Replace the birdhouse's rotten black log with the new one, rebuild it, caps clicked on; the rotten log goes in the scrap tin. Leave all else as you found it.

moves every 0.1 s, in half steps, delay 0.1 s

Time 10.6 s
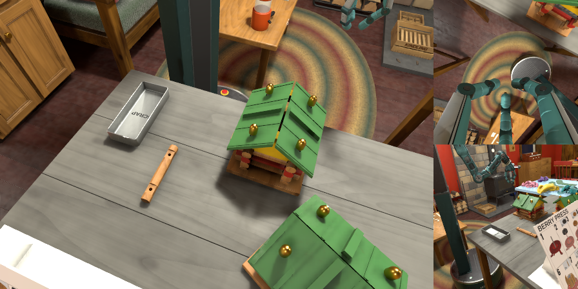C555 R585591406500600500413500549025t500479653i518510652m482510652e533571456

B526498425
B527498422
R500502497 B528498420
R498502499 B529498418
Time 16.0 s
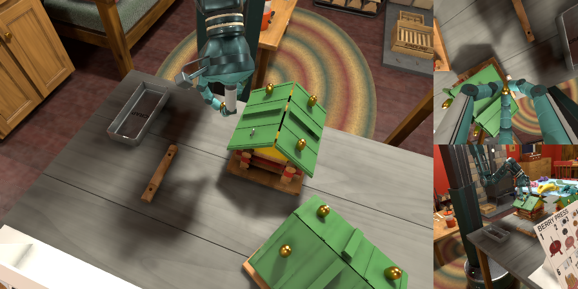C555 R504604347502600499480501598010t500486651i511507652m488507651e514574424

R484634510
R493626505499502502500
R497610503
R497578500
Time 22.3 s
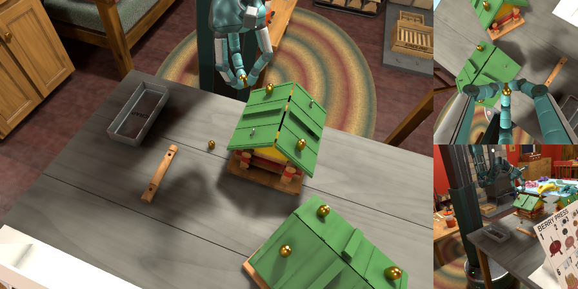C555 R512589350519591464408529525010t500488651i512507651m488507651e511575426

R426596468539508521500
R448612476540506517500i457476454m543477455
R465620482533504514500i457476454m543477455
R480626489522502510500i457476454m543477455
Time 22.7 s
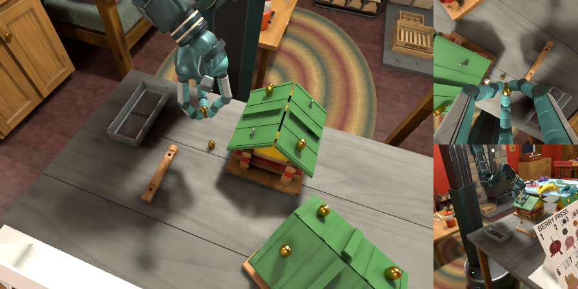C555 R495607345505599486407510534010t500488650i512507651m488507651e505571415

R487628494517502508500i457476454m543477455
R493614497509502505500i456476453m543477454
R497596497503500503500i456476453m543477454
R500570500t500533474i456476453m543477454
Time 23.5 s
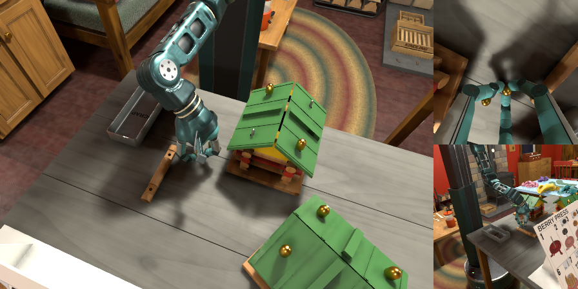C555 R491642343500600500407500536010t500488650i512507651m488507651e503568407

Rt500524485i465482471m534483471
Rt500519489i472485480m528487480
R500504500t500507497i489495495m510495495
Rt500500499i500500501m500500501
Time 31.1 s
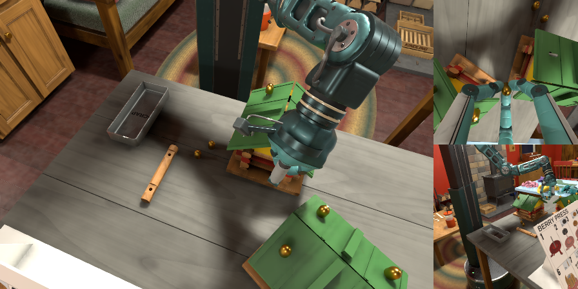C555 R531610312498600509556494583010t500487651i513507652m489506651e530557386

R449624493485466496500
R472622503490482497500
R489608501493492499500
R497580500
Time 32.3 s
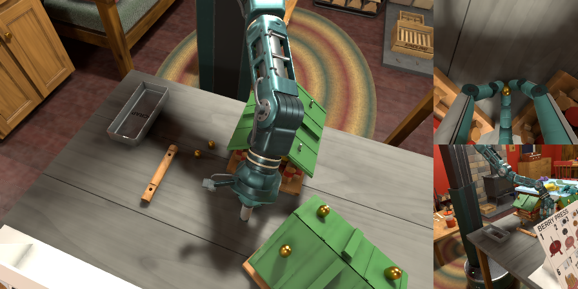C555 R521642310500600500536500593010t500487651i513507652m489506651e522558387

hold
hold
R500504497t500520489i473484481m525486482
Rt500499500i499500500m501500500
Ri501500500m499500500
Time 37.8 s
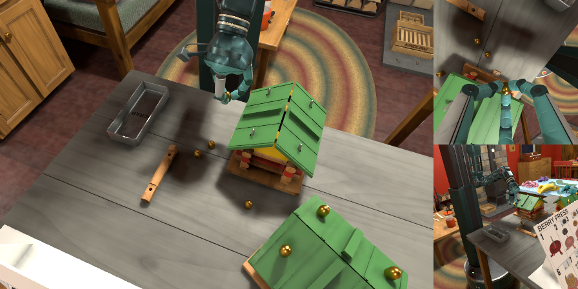C555 R509614366503600499540500592011t500486651i512507652m488507652e518575446

R390582477500548503500
R394582476502546504500
R411576477502538504500
R431568480502530504500
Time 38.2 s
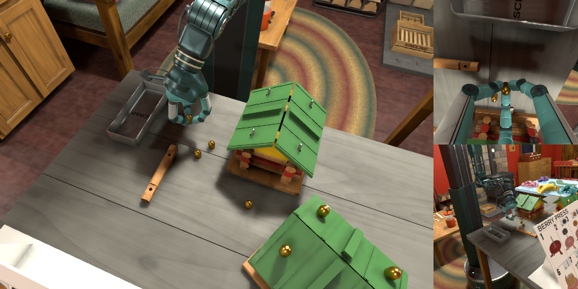C555 R483632362502600500571499571010t500487651i512507652m488507651e518576438

R460554489500518503500
R485540496
R500522500
Rt500532476i461477461m538478462
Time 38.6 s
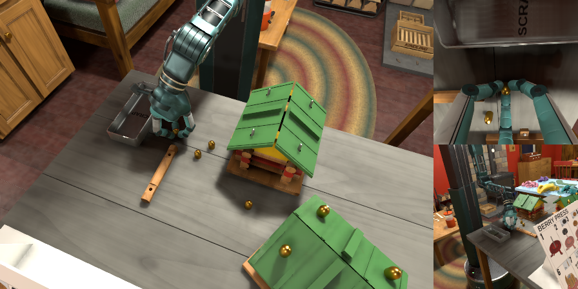C555 R476642360501600500578499563010t500487651i512507652m488507651e515575431

R502504501499500502500t500528482i466480469m533481471
Rt500527482i466481470m532481472
hold
Rt500522487i471484478m528484479
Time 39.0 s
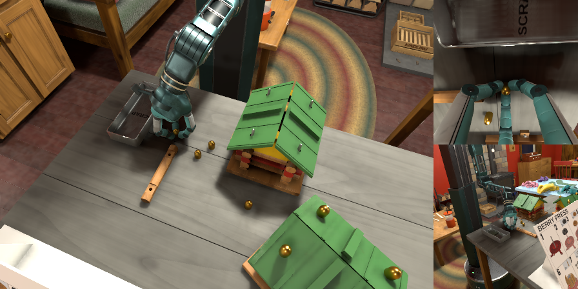C555 R476642360500600500578500563011t500486651i512507652m488507651e515575431

Rt500508496i489494494m511494494
Rt500499500i501500500m500500501
Rt500499500m499500500
Rt500499500i501501500m499501500
Rt500499500i501501500m499501499
Rt500495500i506503500m495503500
Rt500487500i513507500m489506500
Rt500487500i514508500m488507500
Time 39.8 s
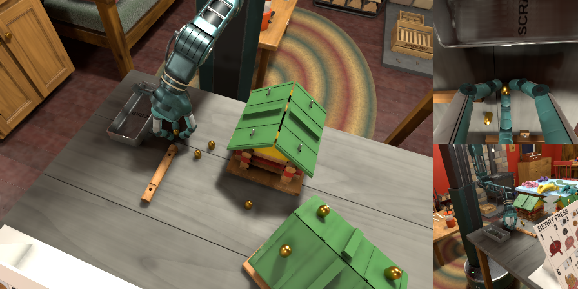C555 R476642360500600500578500563018t500482652i514508652m485509652e515575431

Rt500488500i513508500m488507500
Rt500495500i509505500m491505500
Rt500501501i503502501m497502501
Rt500513497i485491495m515491495
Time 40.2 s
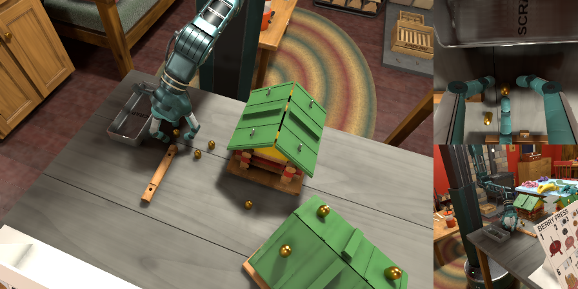C555 R476642360500600500578500563045t500469652i527515652m474515652e515575431

Rt500528488i466480482m534480481
Rt500538477i454473464m546473463
Rt500491504i509505505m490506505
Rt500485506i516509508m483510509
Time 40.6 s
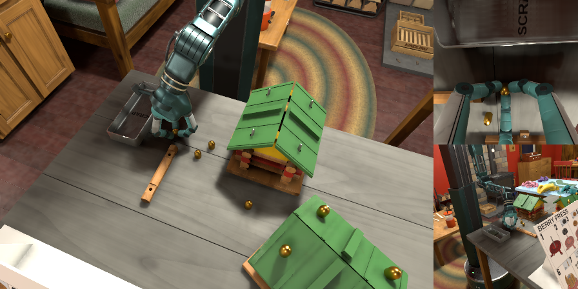C555 R476642360500600500578500563011t500484647i511507645m489506645e515575431

Rt500483506i519511509m480511509
Rt500492502i511506504m489507504
R500506500i503502501m496502501
R500502500t500503499
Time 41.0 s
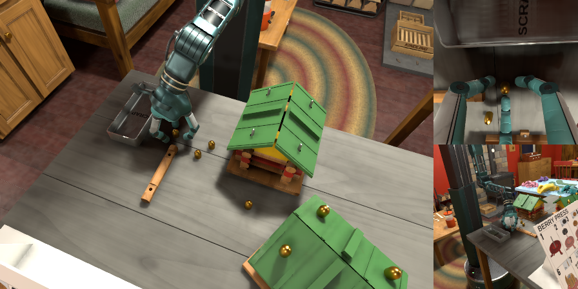C555 R476642360500600499578500563044t500468653i525515653m474515653e515575431

R501478498
R504446498i499500500m501500500
R513412497498498496500m502499499
R524392499496494492500
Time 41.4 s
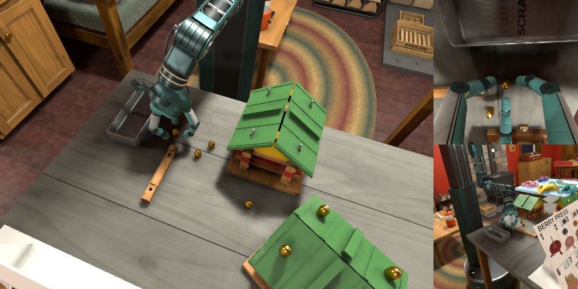C555 R476636359500600500578500563043t500471652i526515653m473515653e515575432

R547390497493486484500i499499499
R572404494487480474500
R594430492482472468500
R611452490477468461500
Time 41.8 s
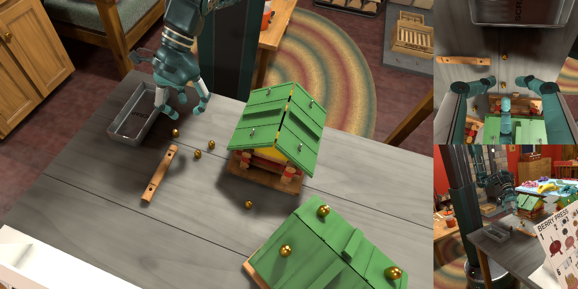C555 R486614358511599494572497569041t500471652i525514652m475514652e516575433

R623472491476464460500
R625488495475462461500
R615498498474464466500
R598506500476470473500
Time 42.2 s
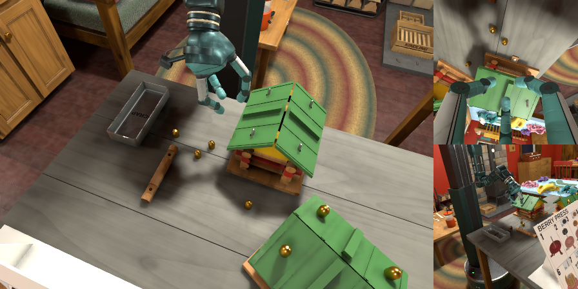C555 R511607356538591483551494586041t500471652i524514652m475514652e518576440

R566518502484480482500
R534530502490490490500
R511534499
R503530500
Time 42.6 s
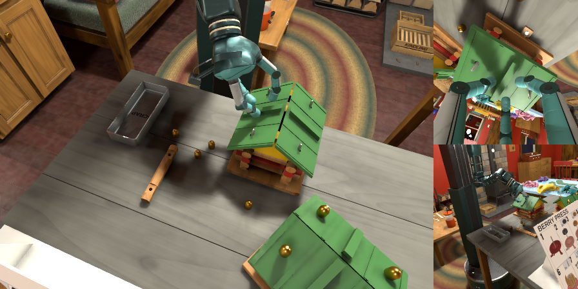C555 R526609356553582480536500593041t500471652i524514652m475514652e520575446

R500518500
hold
hold
R501508498i501500501
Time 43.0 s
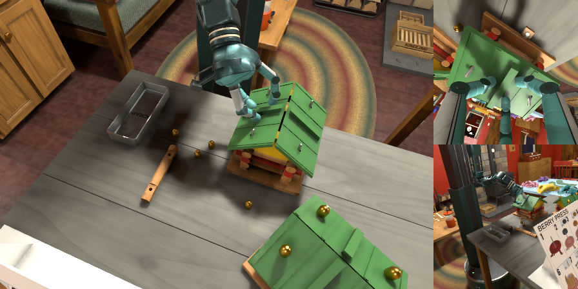C555 R526612356554582479536500593040t500471652i524514652m475514652e520575447

Rt500502500i499499501m502499501
Rt500508500i494497500m507496500
R503508500t500512500i490494500m510494500
Rt500512500i490494500m511494500
Rt500502499i497498499m503498499
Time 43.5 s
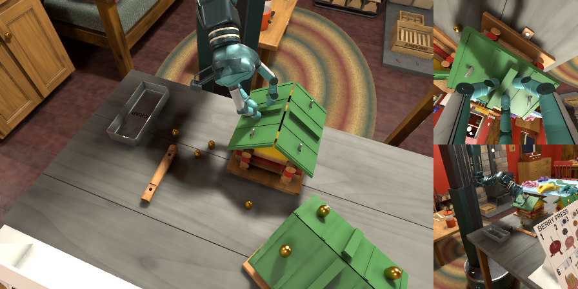C555 R526612356554582479536500593026t500480653i518510652m481511652e520575447

Rt500507496i492495495m509495495
Rt500513493i485491490m515491490
Rt500515492i483490489m517490489
R503502500t500516492i485491491m514491491
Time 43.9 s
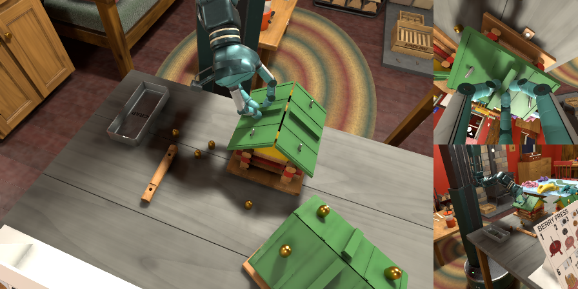C555 R526612356553582478536501593014t500481651i512507649m488507649e520575447

R501484498i486492492m514492492
R501460498i488493493m511493493
R501442498i490494494m510494494
R498436493
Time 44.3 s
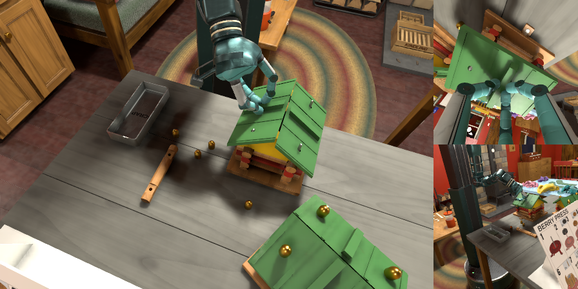C555 R527607356553582479536500593009t500480652i508505648m492505648e520575447

R486444473503500505500
R475458449507498513500
R460474416510498523500i492494495m508494495
R448490393513500529500i492494495m508494495
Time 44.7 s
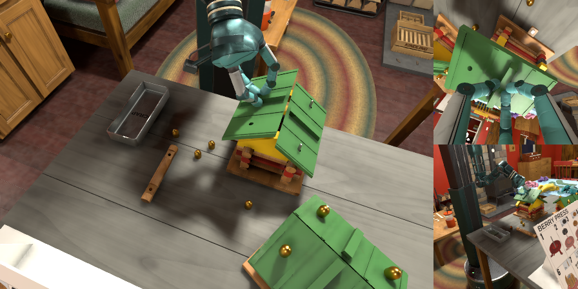C555 R524597351550585481536500593009t500480652i508504648m492505648e517576436

R441502385512500533500t500519491i492494494m508493494
R436514389511500534500i493494494m508493494
R435532396508502538500i493493494m508493494
R436550404508502538500i493493495m507493494
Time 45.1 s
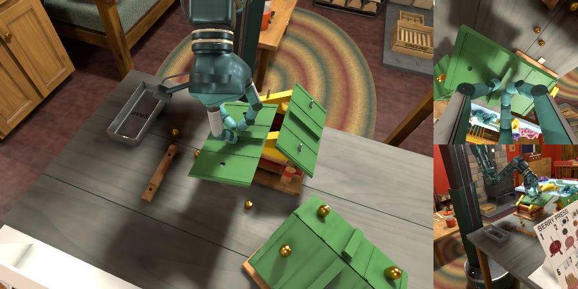C555 R509598326527596491536499593009t500480652i508504648m492505648e512570410

R442576419508500535500i493493495m507493494
R449598436505500529500i493493495m507492495
R463618457502500523500i494493495m507492495
R475626474500500516500i494493495m507492495
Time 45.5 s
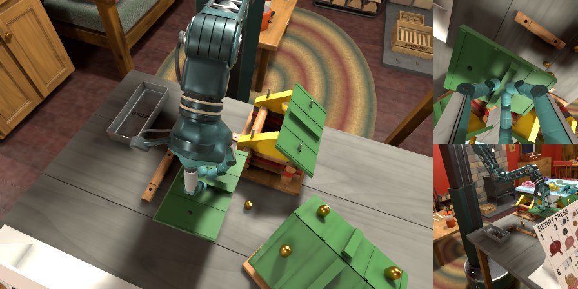C555 R496614310504600498536501593009t500480652i508504648m492505648e511563394

R488618490i494492495m506492495
R494602498497500503500i494492495m506492494
R497574500i494492495m506491494
R499548502i494492495m506491494
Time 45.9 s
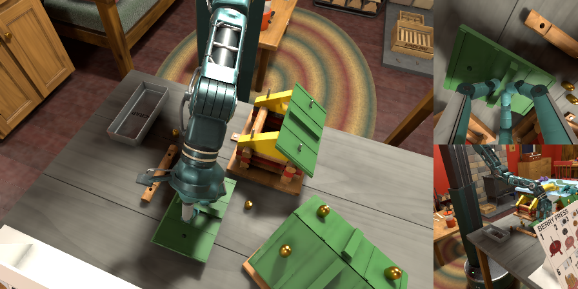C555 R494636308499600499536502593009t500480652i508504648m492505648e510559388

R500526500i495492495m506491494
Rt500520490i495492496m505491495
Ri496492496m504491496
Ri496492496m504491496
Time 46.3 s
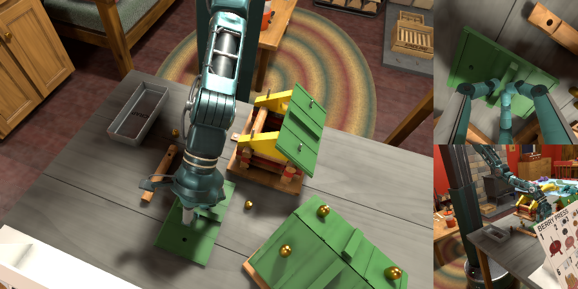C555 R493640308499600498536502593009t500479652i507504647m492504647e509556385

Rt500516493i497494497m504494497
Rt500505498i499498499m501498499
Rt500499500i501500500m499500500
Rt500499500i501501500m499501500
Rt500498499i502501500m498501500
Rt500498500i503502501m497502501
Rt500495500i508505502m492505502
Rt500493500i512507504m488507504
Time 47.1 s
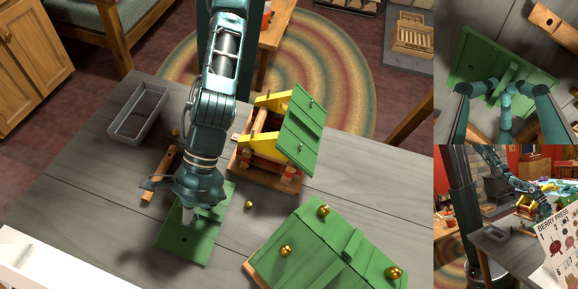C555 R494640308499600498536503593013t500476652i509505647m491505647e510557385

Rt500492500i512507504m489507504
Rt500494500i509505503m491505503
R501498498t500496500i505503502
R501474498t500501500i504502501m496502501
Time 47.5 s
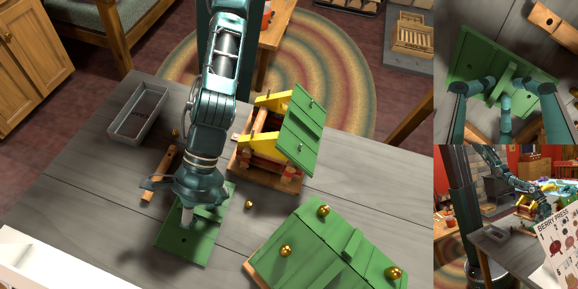C555 R494640308499600498536503593036t500469652i521512651m479512651e510557385

R506442502t500503500
R516408513503500503500t500504500
R531388525509500502500
R549386537513500503500
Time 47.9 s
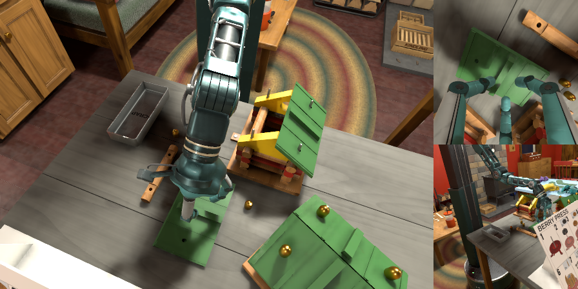C555 R494632308499600498536503593041t500470652i524514652m476514652e511561391

R566398549516500505500
R583414557518500509500
R593430563521500515500
R605446567521500522500
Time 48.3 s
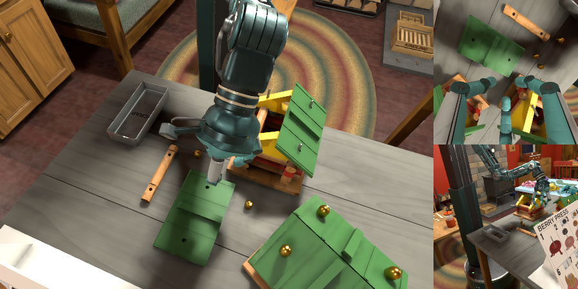C555 R508607318495600507536495593040t500471652i524514652m476514652e518564395

R614460569520500529500
R620480571515500538500
R622498568510498544500
R619522566505496545500
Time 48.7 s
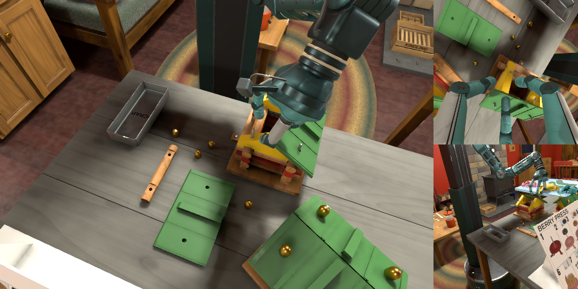C555 R530597333475595520537490592040t500471652i524514652m476514652e532564397

R609542560502496542500
R575560540499496530500
R539566521500498516500
R512556507
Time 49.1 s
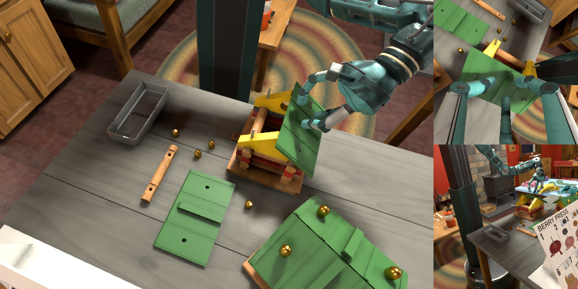C555 R552604344448583521536500593040t500471652i524514652m476514652e547561401

R502538501
R498520499
hold
hold
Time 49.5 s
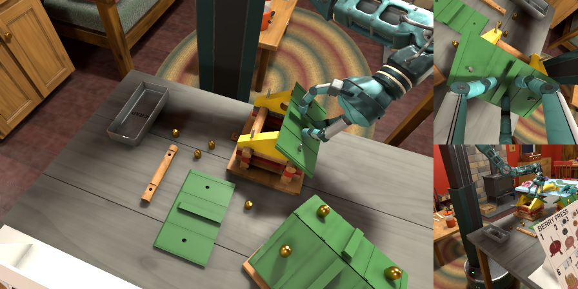C555 R553612345446582521536500593040t500472652i525514652m476514652e549560400

R497508500i500500501m499500501
Rt500502501i499499501m501499501
Rt500507500i494496500m506497500
Rt500512500i490494500m510494500
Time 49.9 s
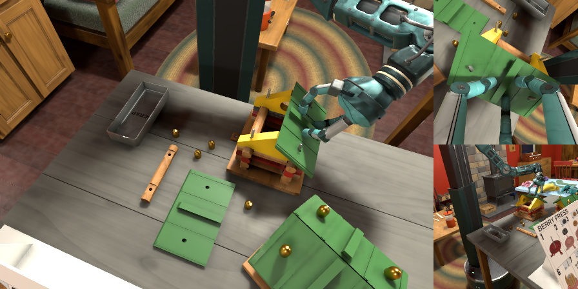C555 R554612345446582521536500593039t500472652i525514652m476514652e549560400

Rt500513500i489494500m511494500
Rt500503499i497498499m503498499
Rt500507496i491495495m509495495
Rt500513492i484491489m517490489
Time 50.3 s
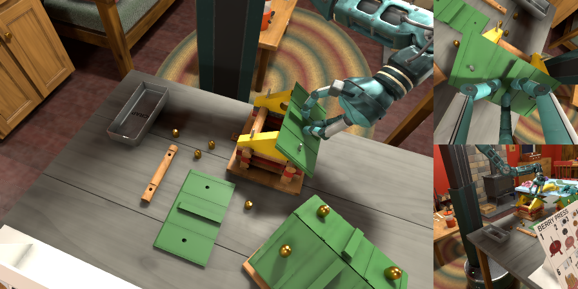C555 R554612345446582520536500593021t500482653i516509653m484509653e549560400

Rt500516492i482490489m518489488
R496502502t500517492i485491491m516491490
R494482501t500517492i489493493m513492492
R496460499i491494495m510493494
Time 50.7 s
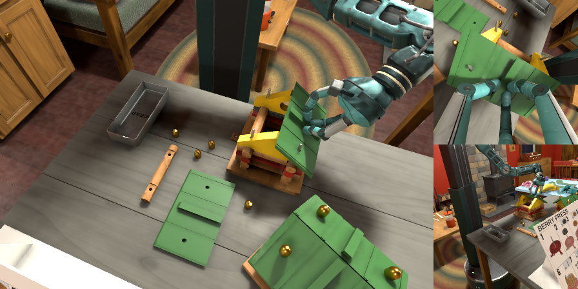C555 R554612345447582520536500593011t500481652i510506648m490506648e549560401

R497442497500500500500i493495496m507494496
R501440498i494494496m507494496
R516460493498500499500t500519491i494494496m506493496
R540488486498500496500i495493496m506493495
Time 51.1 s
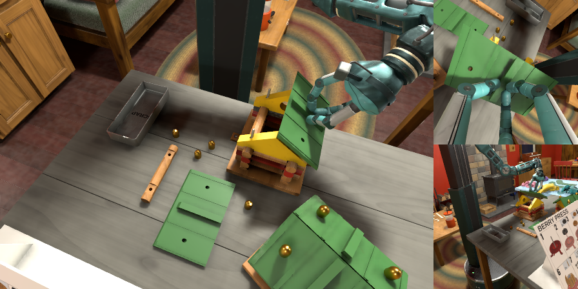C555 R553604345447582521536500593010t500480652i509505648m492505648e549561401

R569522476493498489500t500519490i495493496m505492495
R590548468488498480500i496493496m505492495
R595568466484498466500i496492496m504491495
R588582468479498452500i497492497m504491496
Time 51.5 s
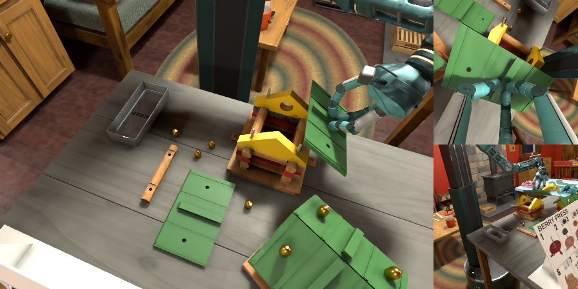C555 R566605340453587516535502593009t500480652i508505648m492505648e555555397

R569600476477500443500t500520490i497491497m504491496
R548610482478500441500i498491497m503490496
R527608489485500455500i498491497m503490496
R512596494491500472500i498491497m502490496
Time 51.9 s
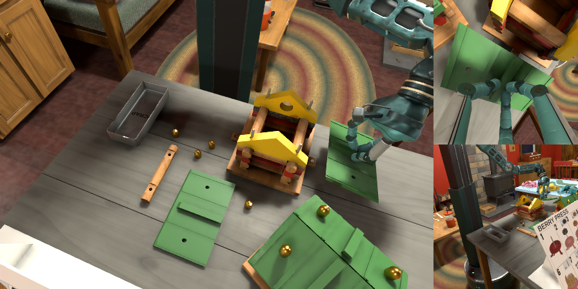C555 R582625334486599502536503593009t500480652i508505648m492505648e553557399

R505570497494500488500t500520489i499491497m502490496
R501546498i499490497m502489496
R501522498t500521489i500490497m501489497
Ri501491498m500489498
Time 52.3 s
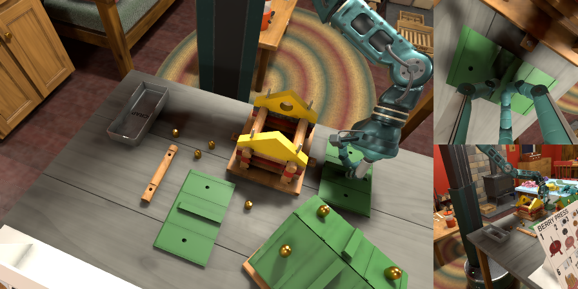C555 R584639333499600498536503593009t500480652i508505648m492505648e552557398

Ri502490498m499489498
R500506500500500500500t500522488i502490498m499489498
R500508500t500517492i501493499m501495499
Rt500506498i500497500m500497500
Rt500499500i501500500m499500500
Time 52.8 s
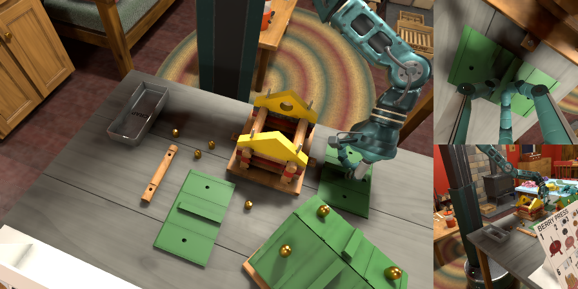C555 R584640333499600497536503593009t500480652i508505648m492505648e552557397

Rt500499500i501501500m499501500
Rt500498499i502501500m498501500
Rt500498500i503502501m497502501
Rt500495500i508505502m491505502
